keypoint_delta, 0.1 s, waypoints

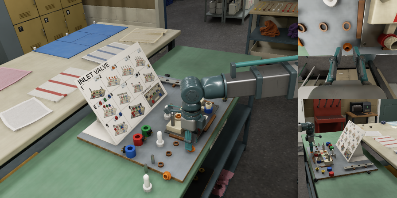R 97 658 701, 0 100 0, 53 0 85, 34. Camera 709, -5 54 84, 100 9 0

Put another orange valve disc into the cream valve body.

R500507500501501500500500500
